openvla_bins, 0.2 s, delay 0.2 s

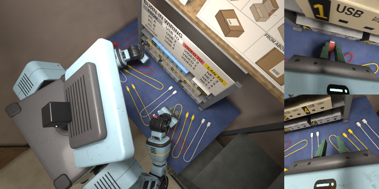R 202 96 1037, 57 -29 77, 66 72 -22, 33. L 31 -267 1237, 38 -7 92, 64 73 -21, 19. Base. Camera 1166, 0 -28 -96

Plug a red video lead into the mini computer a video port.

128 128 128 128 128 128 76 131 125 129 128 128 128 0 128 128 128
